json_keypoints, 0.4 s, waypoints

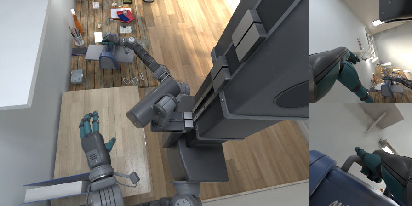R 531 -773 1001, 79 -4 -61, 61 -5 79, 0, tips 64 97 79, 22 43 77, 5 41 63, -11 41 72. L 344 7 1394, 3 -77 -63, -50 53 -68, 96, tips 15 12 123, 21 -106 124, 4 -106 125, -13 -107 122. Base. Camera 217 179 1935, -7 -45 -89, -100 0 8
{"right": {"points": [436.1, -768.2, 1073.8, 524.9, -772.5, 992.6, 537.1, -773.6, 1008.4], "thumb": [64.5, 96.6, 79.1], "index": [21.6, 42.9, 76.5], "middle": [5.1, 40.8, 63.3], "ring": [-11.4, 40.5, 71.8]}, "left": {"points": [339.9, 100.0, 1469.8, 314.9, 38.0, 1354.6, 373.1, -23.9, 1433.6], "thumb": [15.0, 12.0, 123.1], "index": [21.1, -105.6, 124.2], "middle": [4.0, -106.2, 125.3], "ring": [-12.5, -106.9, 121.5]}, "base": [0.0, 0.0, 0.000]}

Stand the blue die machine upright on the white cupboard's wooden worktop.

{"right": {"points": [438.1, -735.8, 1112.5, 524.3, -739.2, 1028.5, 537.0, -739.6, 1044.0], "thumb": [64.4, 96.0, 79.9], "index": [22.0, 43.1, 70.7], "middle": [5.0, 43.5, 58.6], "ring": [-11.4, 40.3, 67.9]}, "left": {"points": [341.3, 97.8, 1469.8, 316.4, 35.4, 1354.7, 374.5, -26.2, 1434.0]}, "base": [0.1, 0.0, 0.000]}
